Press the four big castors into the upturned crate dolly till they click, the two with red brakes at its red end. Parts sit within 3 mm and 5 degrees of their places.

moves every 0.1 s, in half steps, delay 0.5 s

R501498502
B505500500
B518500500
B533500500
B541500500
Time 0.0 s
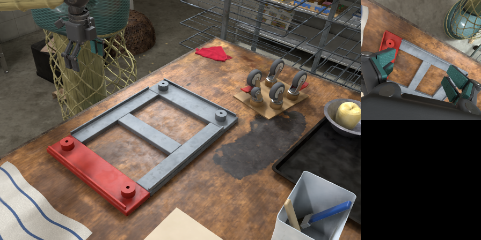C539 R424651508500600499549500587112e306612526

B539500500
B529500500
B514500500
R494496506
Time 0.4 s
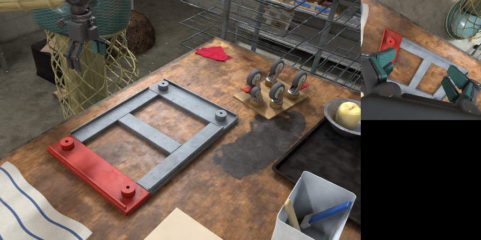C539 R428650506501600499549500587112e309612524

hold
hold
hold
hold
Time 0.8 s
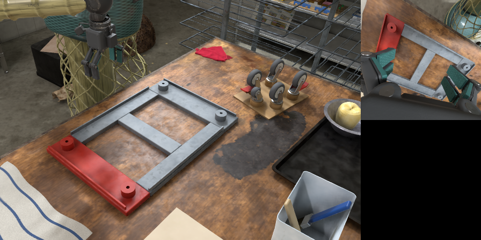C539 R442651498500600500549500587112e323612516

hold
hold
hold
hold
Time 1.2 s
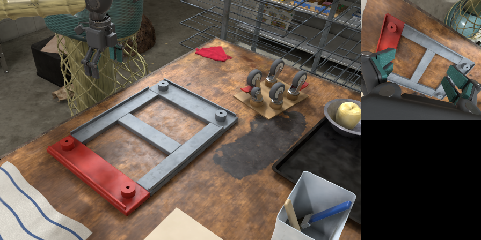C539 R442651498500600499549500587112e324612516

R514502509500498500460
R527504517500494500460
R547506525500490500460
R563508532500488500460
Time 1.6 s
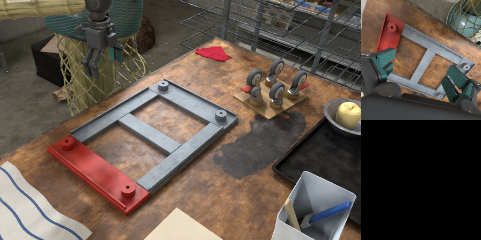C539 R442651498501600500549500587112e324612516

R576512541500486500483
R586514547500482500500
R593516550500480500500
R595516551500480500500e605534459
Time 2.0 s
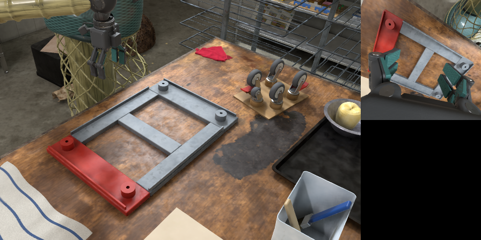C539 R446652501501600500546500589086e327613514

R594516552500482500500e608522465
R594514552500482500500e609520471
R595514551500480500500e609526475
R595516551500480500500e610516481
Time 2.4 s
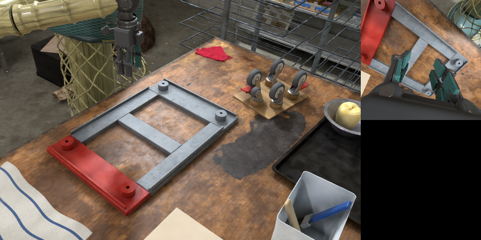C539 R463654509500600500535500594056e343621504

R594518552499480498500e604504487
R594514552501480497500e603506492
R594514552501482497500e608514499
R595516551500482500500e605502500
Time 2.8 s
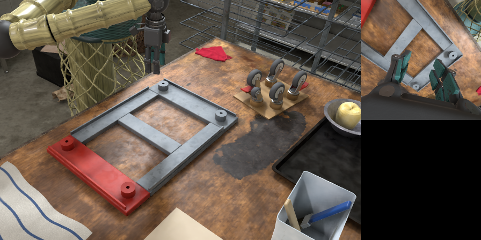C539 R484658520500600500521500598056e367628496

R595516551500480500500e602488504
R595514551499480498500e604496512
R594514552499480498500e602504516
R593516550499482498500e600510521
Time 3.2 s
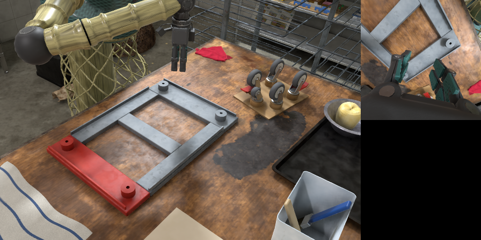C539 R505661531500600500506500600056e392630493

R593516550501482497500e597496525
R595514549501480497500e591474526
R593516550499480498500e598484534
R595514549499480498500e592498537
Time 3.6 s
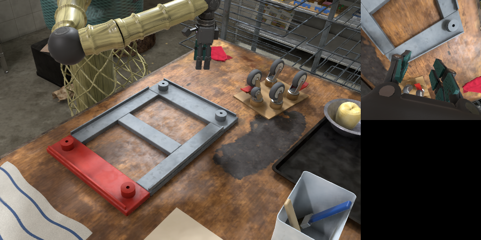C539 R527665542500600500491500600056e416630494

R595516549499482498500e593504543
R595516549500482500500e591504546
R595516549502480499500e588504550
R595516549501480497500e583510553
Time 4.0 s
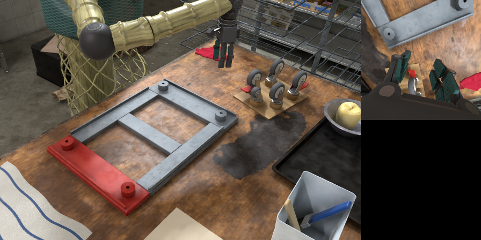C539 R548669552500600500476500597056e439628499

R595516549499482498500e584508559
R595516549499482498500e582502563
R592516548501480497500e578502565
R588514546501482497500e572502566
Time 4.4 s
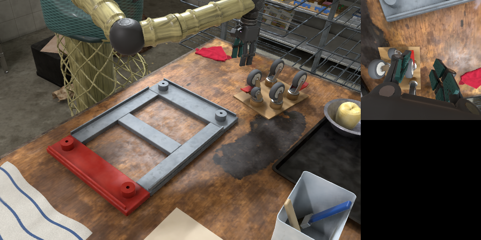C539 R569672563499600500462500593056e460628509

R578514540499484498500e561504563
R565512533498486496500e553502556
R549510524499490498500
R533504514501494497500
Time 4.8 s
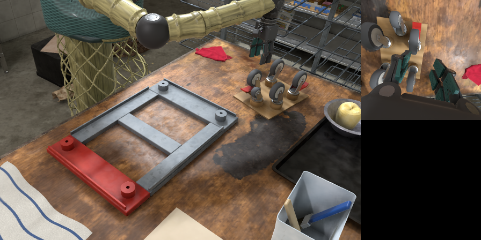C539 R590676574499600500449499586056e480629522

R517502507
R506502503499498498500
R503500501
hold
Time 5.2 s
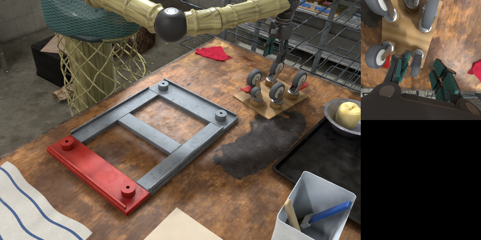C539 R606679583499600500439500579056e495629536

hold
hold
R502516499500498500500
R504530500500496500500e499520503
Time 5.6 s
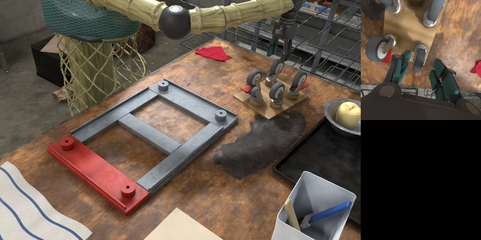C539 R610679584500600500437500578056e498629541

R506536499
R505532497
R502518499
hold
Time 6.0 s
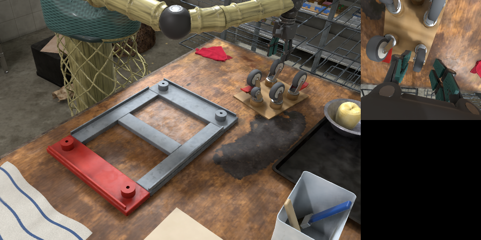C539 R610679584500600500437500578056e498629541

hold
hold
R500500500500500500460
R500500500500500500460
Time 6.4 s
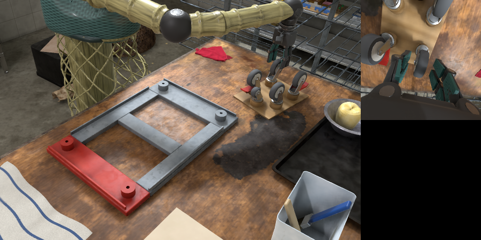C539 R611687584500600500436500577056e499632542

R501500502500500500460
R499500503500500500472
hold
hold
R500498500
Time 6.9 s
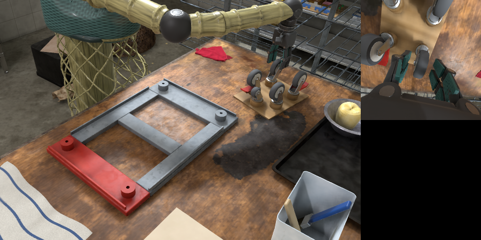C539 R611687584500600500436500577050e499633542

R500488500
R500476500
R498462501e499490498
R494454501
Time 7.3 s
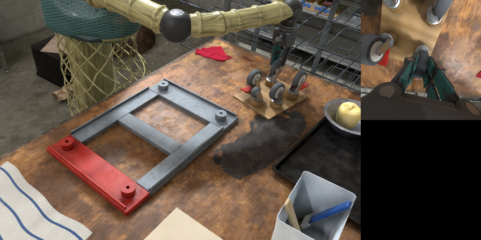C539 R611687584500600499436500577021e499633542

R479452502
R456452503
R430464506e461492453
R412474506e446506443
